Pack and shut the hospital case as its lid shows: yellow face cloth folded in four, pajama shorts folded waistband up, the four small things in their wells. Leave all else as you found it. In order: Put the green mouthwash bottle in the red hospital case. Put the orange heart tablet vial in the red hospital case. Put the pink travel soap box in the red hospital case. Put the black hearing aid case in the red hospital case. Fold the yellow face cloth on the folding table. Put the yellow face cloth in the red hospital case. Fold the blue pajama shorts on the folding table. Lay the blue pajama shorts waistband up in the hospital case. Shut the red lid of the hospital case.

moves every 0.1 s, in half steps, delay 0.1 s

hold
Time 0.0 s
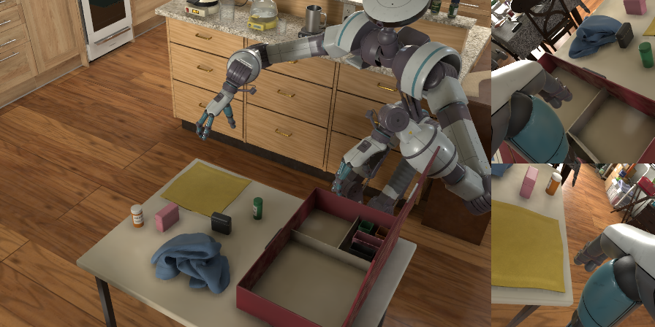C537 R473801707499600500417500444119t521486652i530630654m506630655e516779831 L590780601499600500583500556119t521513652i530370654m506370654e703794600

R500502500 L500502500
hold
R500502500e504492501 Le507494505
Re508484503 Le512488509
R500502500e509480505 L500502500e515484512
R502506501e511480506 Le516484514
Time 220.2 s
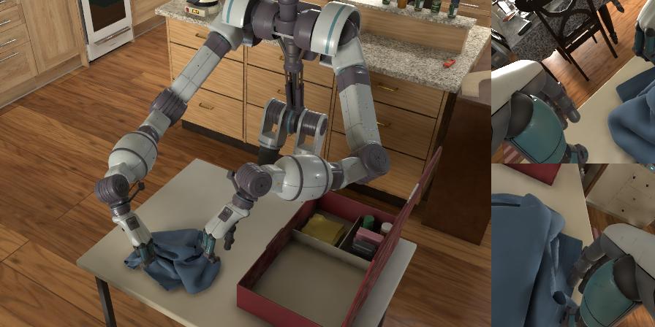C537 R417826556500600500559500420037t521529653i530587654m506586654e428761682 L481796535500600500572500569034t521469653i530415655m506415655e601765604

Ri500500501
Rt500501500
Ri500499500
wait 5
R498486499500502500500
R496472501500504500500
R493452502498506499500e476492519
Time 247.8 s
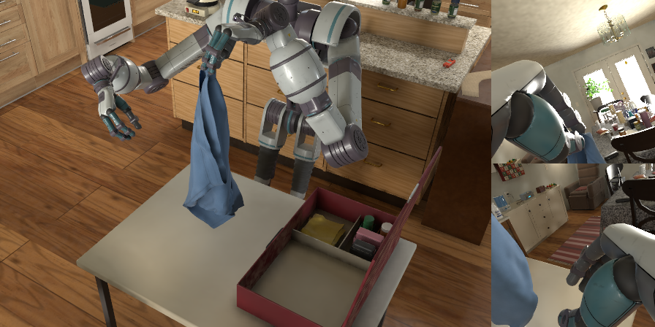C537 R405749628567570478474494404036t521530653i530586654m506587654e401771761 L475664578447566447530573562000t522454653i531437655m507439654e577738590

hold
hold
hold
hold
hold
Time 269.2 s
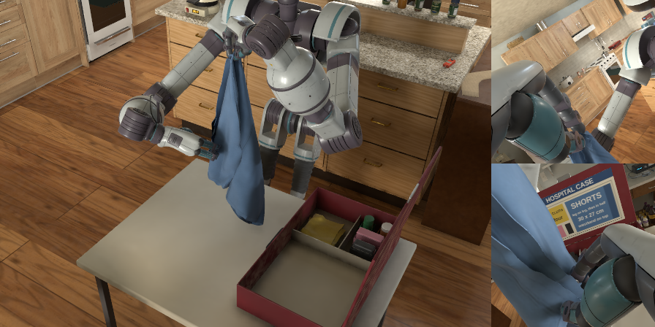C537 R472746601561558555567499426003t522549650i530571652m506573653e417760692 L492666605476586544541550424000t523454653i531437655m507440653e571723586

R501500504t501509497i500494498m500497499 L500498500
Rt501505499i499495499
Rt500502500i500497500m500500501
Rt500499501i500498500m500501501
Rt500498501i500499500m500501501
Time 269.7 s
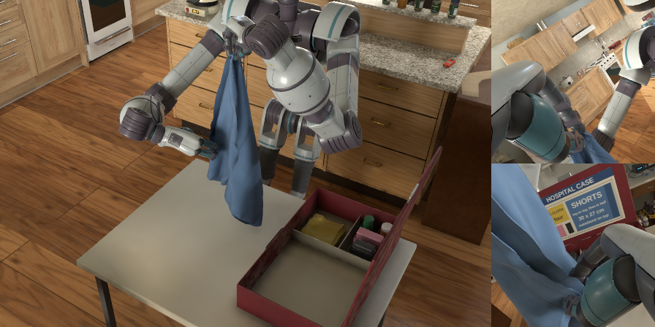C537 R472746601561558555567499426002t522549651i530572653m506571653e417761693 L492666605476586544541550424000t523454653i531437655m507440654e571723586

Rt500497501
Rt500497501i500500501m500501501
Rt500497501i500501500
Rt500497501i500501500
Ri500501500
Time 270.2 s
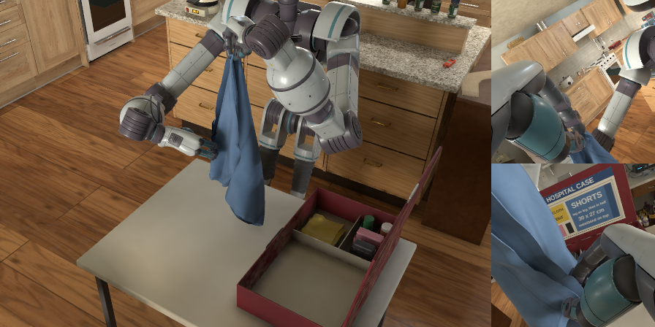C537 R472746601561558555567499426008t522544652i530572654m506573654e417761693 L492666605476586544541550424000t523454653i531437655m507440653e571723586

hold
hold
Rt500499500
hold
hold
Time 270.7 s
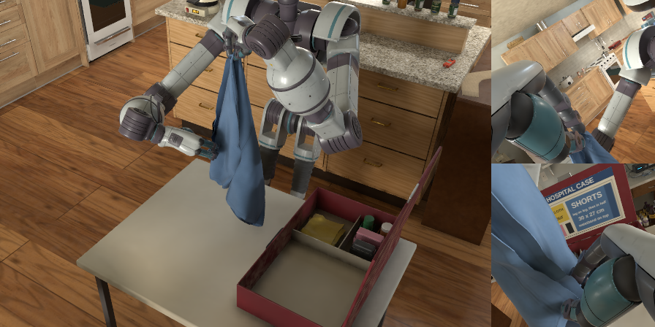C537 R472746601561558555567499426010t522543652i530573654m506573654e417761693 L492666605476586544541550424000t523454653i531437655m507440653e571723586

hold
hold
Ri500501500
hold
hold
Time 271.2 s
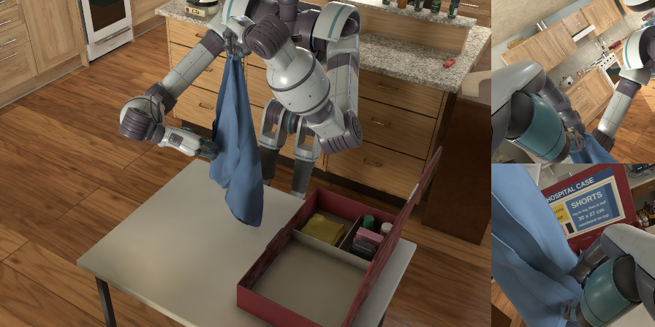C537 R472746601561558555567499426010t522542652i530574654m506573654e417761693 L492666605476586544541550424000t523454653i531437655m507440653e571723586

hold
hold
hold
hold
hold
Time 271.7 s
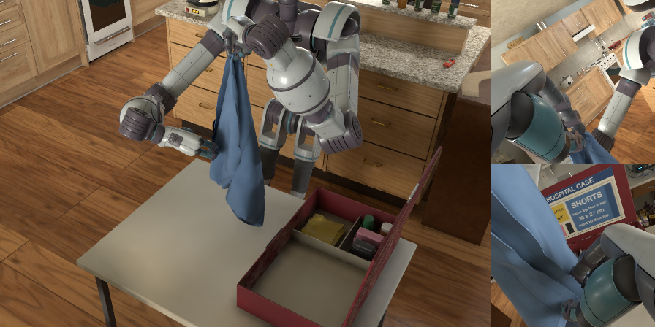C537 R472746601561558555567499426010t522543652i530574654m506573654e417761693 L492666605476586544541550424000t523454653i531437655m507440653e571723586

hold
hold
hold
hold
hold
hold
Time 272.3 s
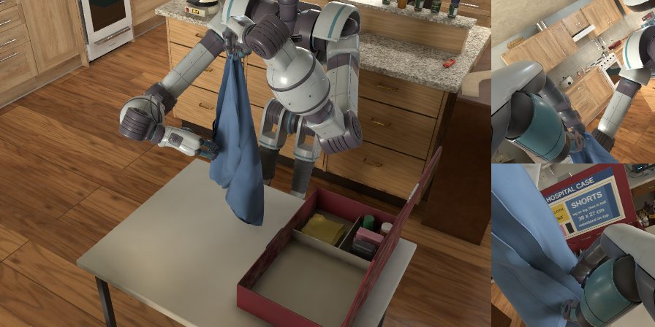C537 R472746601561558555567499426010t522543652i530574654m506573654e417761693 L492666605476586544541550424000t523454653i531437655m507440653e571723586

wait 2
R497500501501502498500
R494500504501504498500
R492500505500506500500
R490498505500506500500
R490498505500506500500
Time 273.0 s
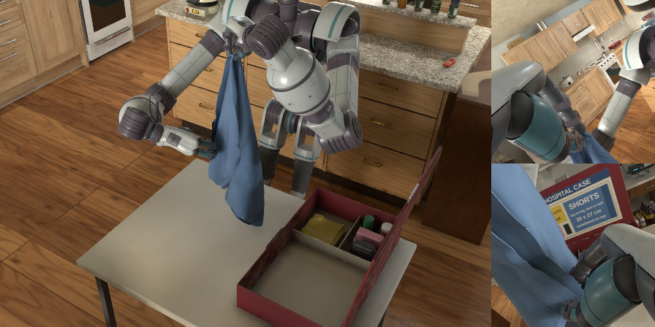C537 R471746602563557553565499424010t522543652i530574654m506573654e416762695 L492666605476586544541550424000t523454653i531437655m507440653e571723586

R492500505502506501500
R492500505502506501500
R492500505500506500500
R492502505500506500500
R492502505500506500500
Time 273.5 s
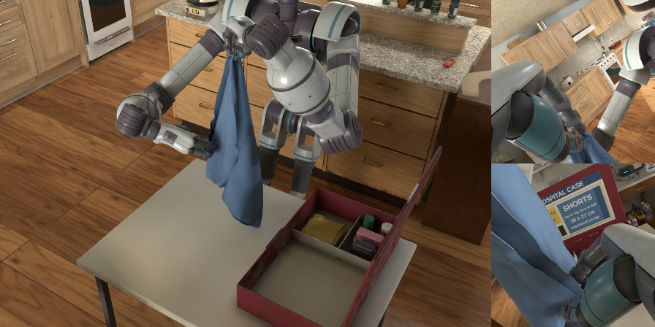C537 R469746603565557550561500420010t522543652i530574654m506573654e414763699 L492666605476586544541550424000t523454653i531437655m507440653e571723586

R492500504500506500500
R492500504500506500500
R495500502
R497500501500502500500
hold
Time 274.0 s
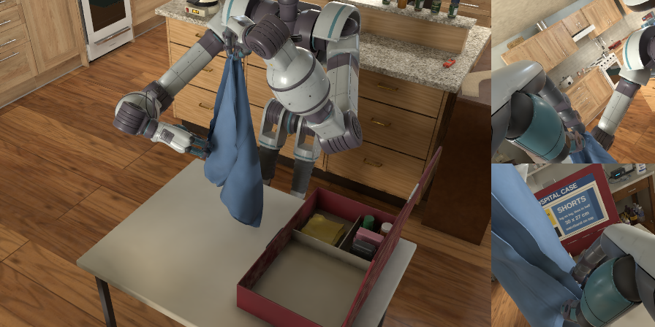C537 R468747604567557547557500418010t522543652i530574654m506573654e413763701 L492666605476586544541550424000t523454653i531437655m507440653e571723586

hold
hold
hold
hold
hold
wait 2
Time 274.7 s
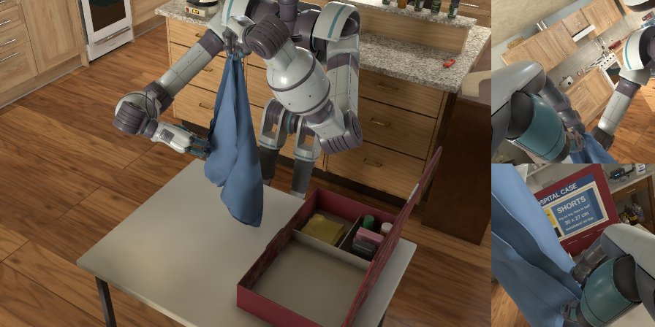C537 R468746604567557547557500418010t522543652i530574654m506573654e413763701 L492666605476586544541550424000t523454653i531437655m507440653e571723586

hold
hold
hold
Rt500506499i500495499m500498500
Rt501516495i500489497m500495498
Rt503525491i499484494m501492496
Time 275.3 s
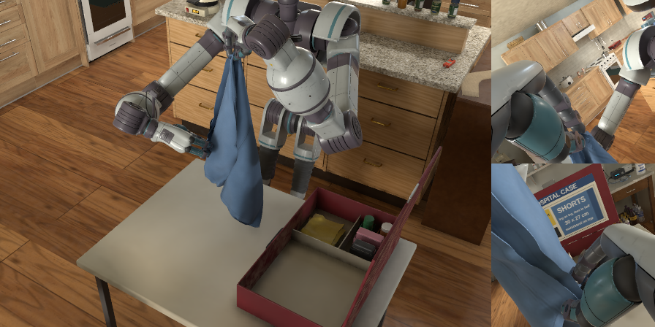C537 R468746604567557547557500418005t522546652i530571653m506571654e413763701 L492666605476586544541550424000t523454653i531437655m507440653e571723586

Rt503522491i499486494m501493496
Rm500495498
hold
Ri500485494
Rt503521491m500495498
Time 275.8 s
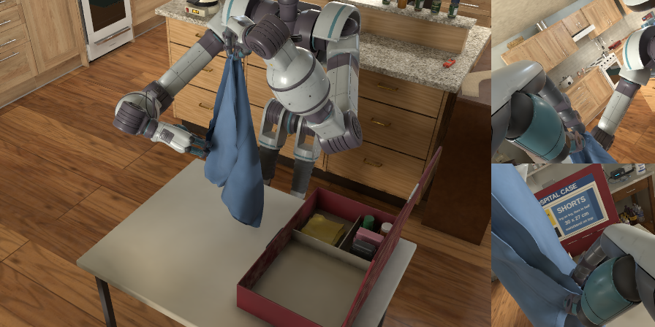C537 R468746604567557547557500418000t522551651i529569653m506567652e413763701 L492666605476586544541550424000t523454653i531437655m507440653e571723586

hold
Ri500484494
hold
hold
Rt503522491m501495498
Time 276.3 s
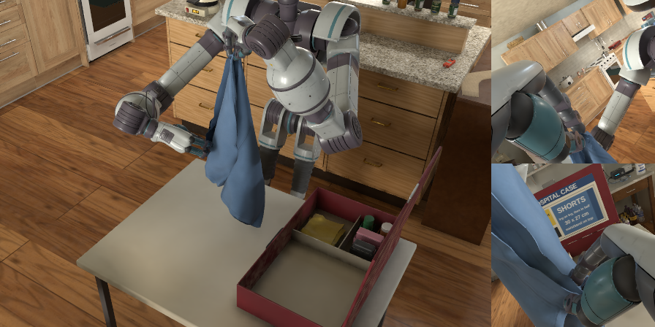C537 R468746604567557547557500418000t522551651i530569653m505566652e413763701 L492666605476586544541550424000t523454653i531437655m507440653e571723586

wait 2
Ri499483494
Rm500494498
R497498501500502500500i499483493
R490494503500504500500t503523491
R482490502499506502500i499483493m501494498
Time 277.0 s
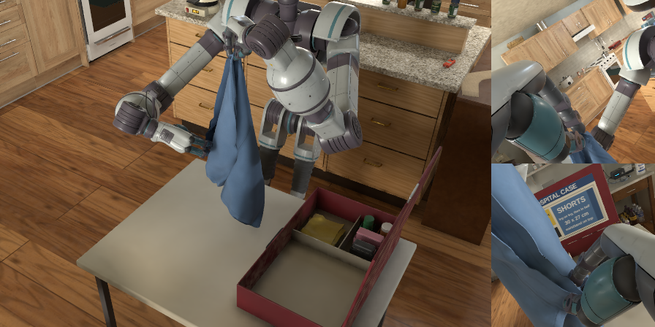C537 R467746604568557546557500418000t522550651i530568654m506565652e412763702 L492666605476586544541550424000t523454653i531437655m507440653e571723586

R475486504499508502500t503524490
R471484504499510502500m501494497
R471486504499512504500
R471486502497512503500t502524490
R471484502497510503500
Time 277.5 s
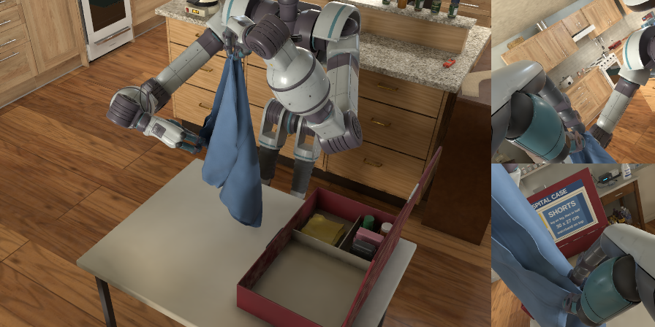C537 R461743604570559540550500413000t522551652i531569654m506565653e408762706 L492666605476586544541550424000t523454653i531437655m507440653e571723586

R471484504499510502500
R471484504499512502500m500493497
R475486504499510502500
R480488503499508502500i498482493
R489492502t502524490
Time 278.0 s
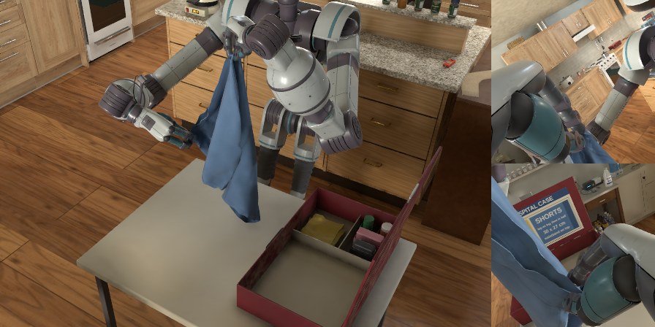C537 R454739605572561533541500409000t522551652i531569654m506565653e405760710 L492666605476586544541550424000t523454653i531437655m507440653e571723586

R496498501
Rt503525490i499481492
Rt503525489
Rm501493497
hold
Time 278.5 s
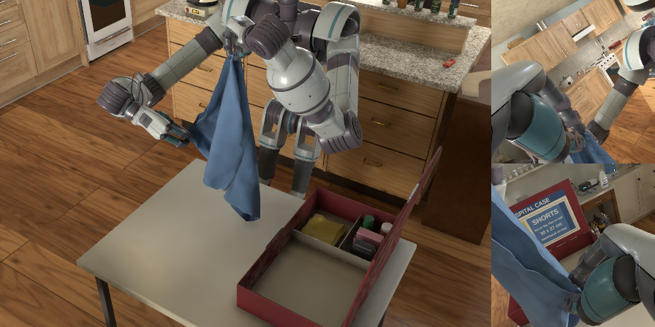C537 R453739605572561532540500408000t521551652i529569655m506565653e404760711 L492666605476586544541550424000t523454653i531437655m507440653e571723586

hold
hold
hold
hold
hold
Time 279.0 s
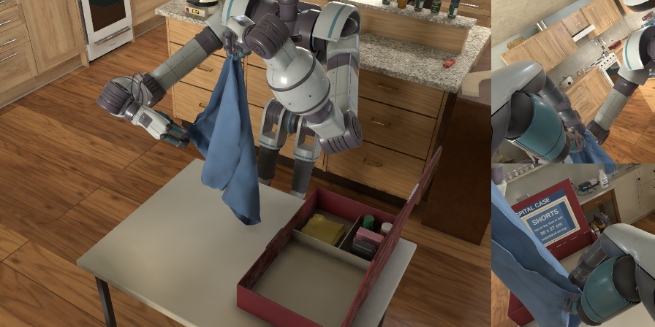C537 R453739605572561532540500408000t522551652i529569655m506565653e405760711 L492666605476586544541550424000t523454653i531437655m507440653e571722586

hold
hold
hold
hold
hold
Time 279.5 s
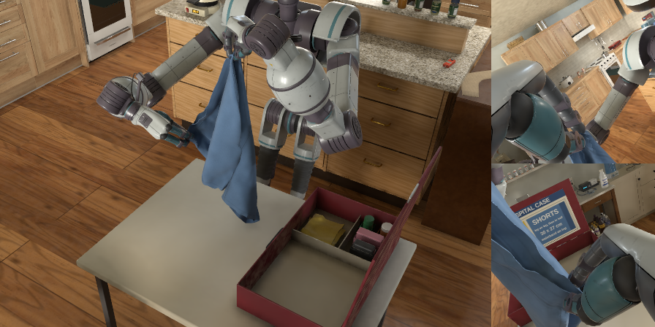C537 R453739605572561532540500408000t522551652i529569655m506565653e405760711 L492666605476586544541550424000t523454653i531437655m507440653e571722586

hold
hold
hold
hold
hold
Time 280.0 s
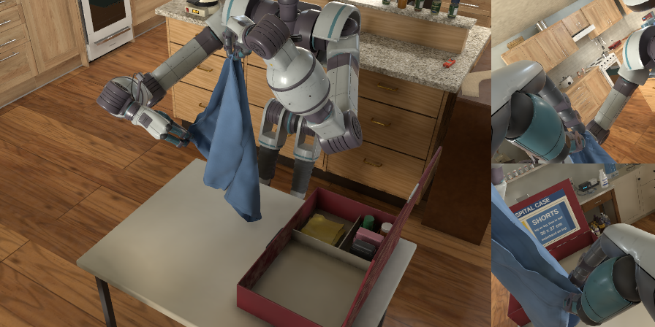C537 R453739605572561532540500408000t522551652i529569655m506565653e405760711 L492666605476586544541550424000t523454653i531437655m507440653e571723586

hold
hold
hold
hold
hold
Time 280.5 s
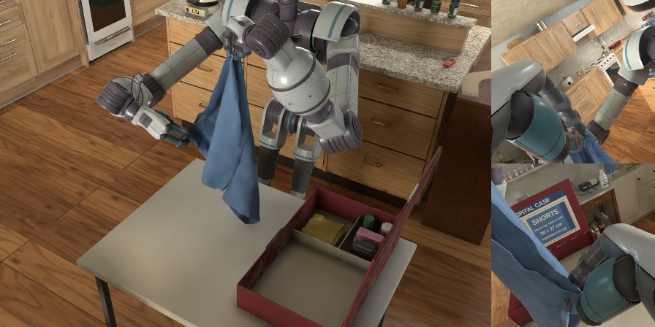C537 R453739605572561532540500408000t522551652i529569655m506565653e405760711 L492666605476586544541550424000t523454653i531437655m507440653e571723586

hold
hold
hold
hold
hold
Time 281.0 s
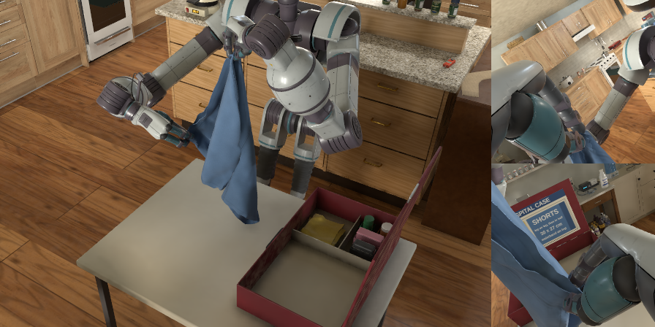C537 R453739605572561532540500408000t522551652i529569655m506565653e405760711 L492666605476586544541550424000t523454653i531437655m507440653e571722586

hold
hold
hold
hold
hold
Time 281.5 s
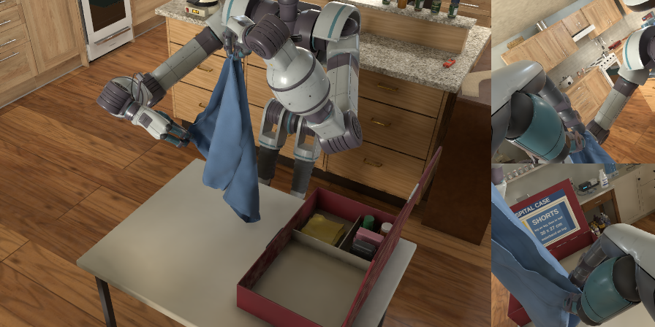C537 R453739605572561532540500408000t522551652i529569655m506565653e405760711 L492666605476586544541550424000t523454653i531437655m507440653e571723586

hold
hold
hold
hold
hold
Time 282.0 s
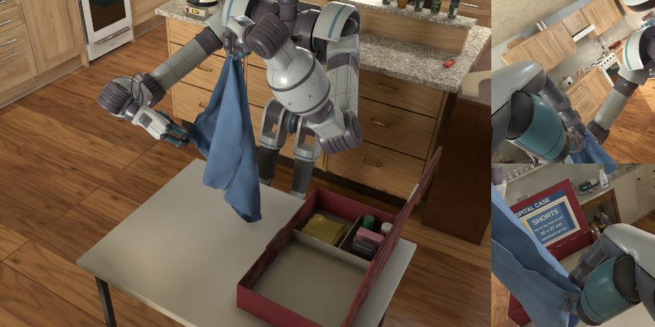C537 R453739605572561532540500408000t522551652i529569655m506565653e405760711 L492666605476586544541550424000t523454653i531437655m507440653e571723586

hold
hold
hold
hold
hold
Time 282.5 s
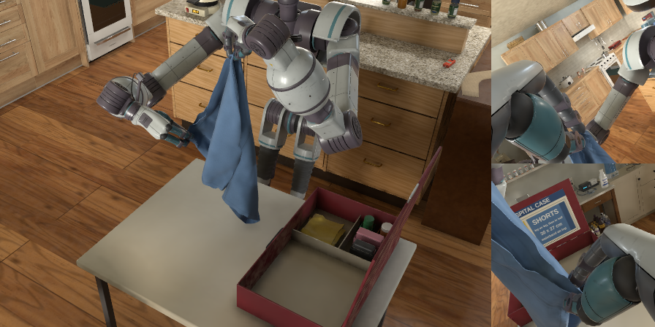C537 R453739605572561532540500408000t522551652i529569655m506565653e405760711 L492666605476586544541550424000t523454653i531437655m507440653e571722586

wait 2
R494496498497504503500 L499500496500494500500
R488494498496506505500 L500502489499488502500
R482488496495510509500 L500506481501482504500
R481486495494512511500 L500508477501478504500
R479484494493514512500 L499510474502474505500
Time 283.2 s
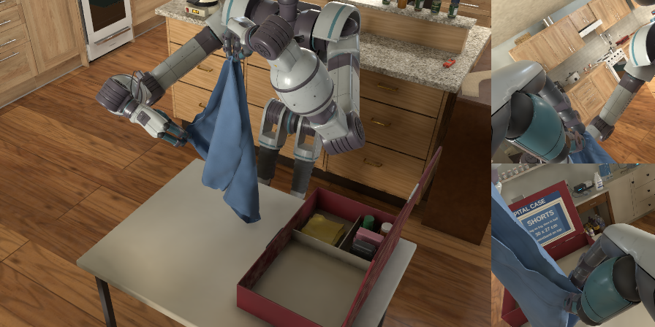C537 R450737604571565527536499407000t522551652i529569655m506565653e402758712 L491667602470586542547551428000t523454653i531437655m507440654e575725586

R476486496494516511500 L499508474500474506500
R476486496494516511500 L499510474500474506500
R474486495491514512500 L499510474500474506500
R477484494491514512500 L499510474502472507500
R477484494493514512500 L499510472502472507500
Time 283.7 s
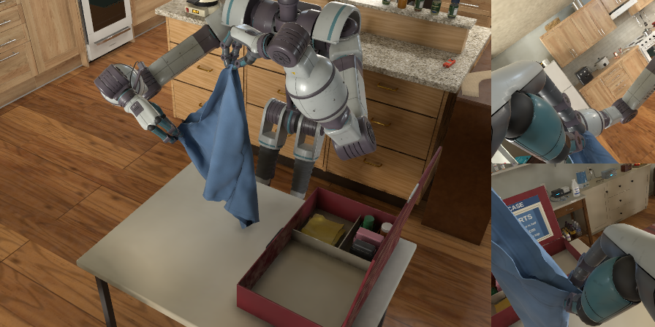C537 R444734602567573513524496403000t522551652i529569655m506565653e399755717 L490670595457584534560554441000t523454653i531437655m507440654e585730587

R476484496494516511500 L501510475500474506500
R476484496494514511500 L499510474500474506500
R476484496492514510500 L498510476500474506500
R476484496491514512500 L497512473500474506500
R478484496493516512500t503525489e484482520 L499512474500472506500
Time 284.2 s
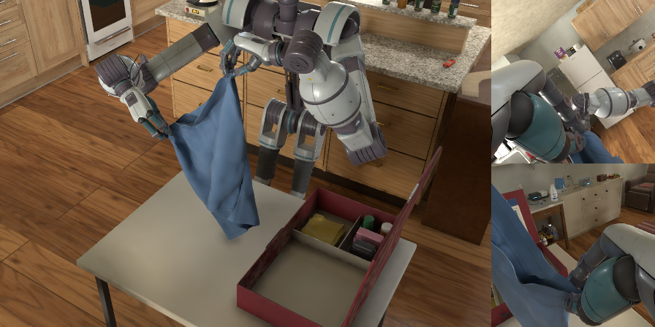C537 R437730600560580500511492401000t521551652i529569655m506565654e395752720 L489672587446581523569558457000t523454653i531437655m507439654e594735589

R479482494493516512500 L499512474500472506500
R478480496493514512500 L499512474500474506500
R478484496494514511500 L496514475500474506500
R477484494494514511500 L494516475502474507500e538518512
R477482494491514512500 L496514475500474506500e538516512
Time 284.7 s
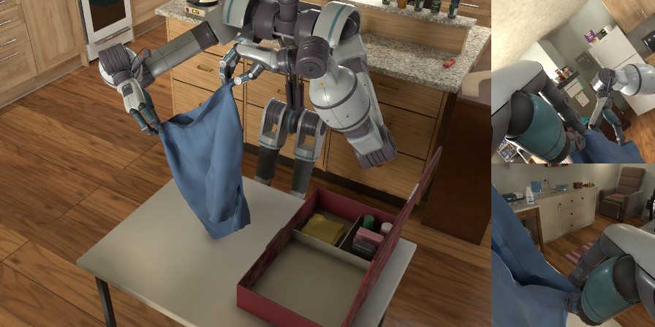C537 R431726598551585489499487401000t521551652i529569655m506565654e392748724 L488676580438578510574562474000t523454653i531437655m507439654e603740591

R479480494491514512500 L496514475500474506500
R480480497493516512500 L496514475500472506500
R481480495493516512500 L494514476502472505500
R481480495491514512500 L494514475501474504500
R479480494491514512500 L492516474501474503500
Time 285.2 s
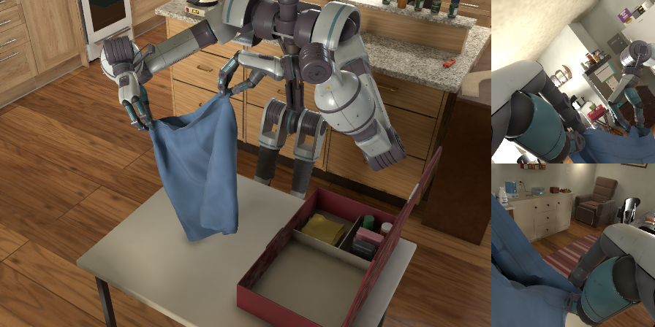C537 R425721596539589477488480403000t521551652i529569655m506565654e390745726 L486679573434575496575566493000t522454653i531437655m507439654e610743594

R479480494493516512500 L491518473504472501500
R479478493493516512500 L490516475504472501500
R481478493493516512500 L492516474504474501500
R481478493491516512500 L492516474504474499500
R481478493491516512500 L491516473504472499500
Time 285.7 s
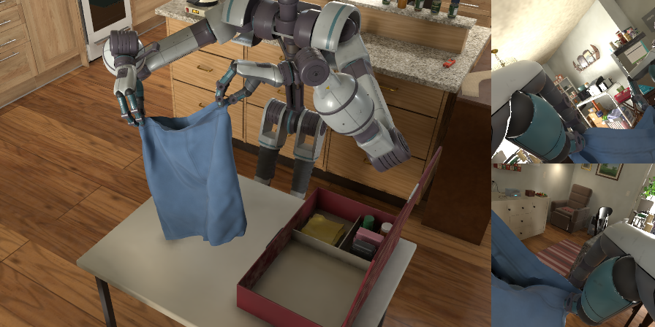C537 R419716594526591467478472407000t521551652i529569655m506565654e389742727 L484684565436575483574566513000t522453653i531437655m507439654e612745595

R482480491493514512500 L488516474503472499500
R482480491493514512500 L487516476503472499500
R484480492493516512500 L488516474504472499500
R484478492493516512500 L488516474504474499500
R484476490491516512500 L486516474503474499500
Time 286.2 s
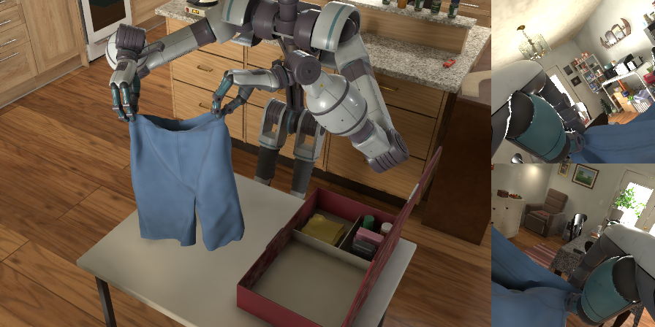C537 R414711591511590459469464412000t521551652i529569655m506565654e389740725 L481688558442576471569565533000t522453653i531437655m507439654e609746595

R484478490491516514500 L485516476503472499500
R484482490493516512500 L485518476504472499500
R484480490493516512500 L485516478504472499500
R485480488493516512500 L485514476503472499500
R487480489493516514500 L483514477503474499500
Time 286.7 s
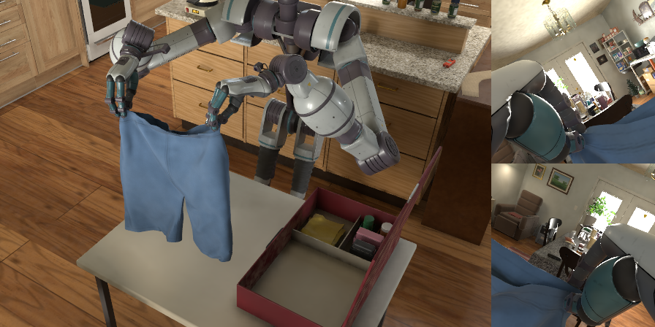C537 R409705588495588452462454420000t521551652i529569655m506565654e389738722 L478693551450578462559563551000t522453653i531437655m507439654e601748595

R487480489491514514500 L483516477505474498500
R488482487491514512500 L483516477505472498500
R486482486491516512500 L484514475503472499500
R488482487493516512500 L482514479503474499500
R491486490494512511500 L487512483503478499500
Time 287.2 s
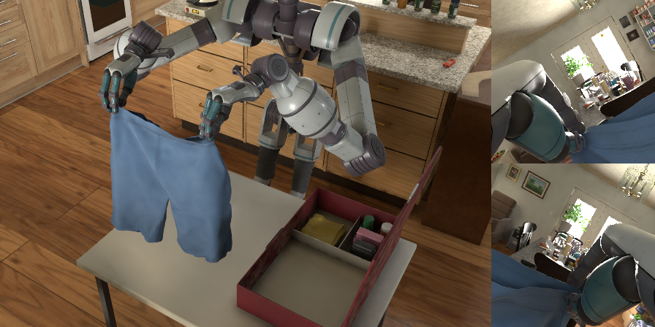C537 R405700585479583448457445429000t521551652i529569655m506565654e390738718 L474697544460580454546560566000t522453653i531437655m507439654e590749594

R494488494495510509500 L490508488503484499500
L496502492501490498500
R500496500
L502498501
hold
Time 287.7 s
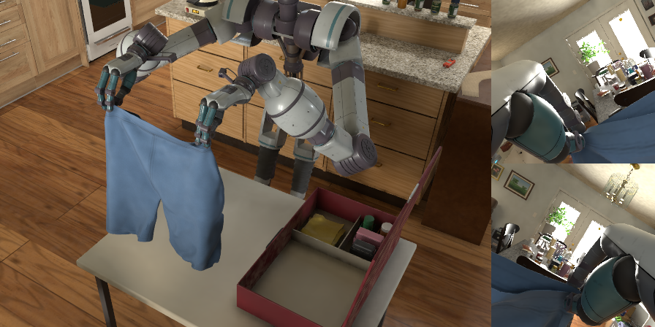C537 R403698583472580447456441433000t521551652i529569655m506565654e391737716 L472698542466581452539559571000t522453653i531437655m507439654e586749594

hold
hold
hold
hold
hold
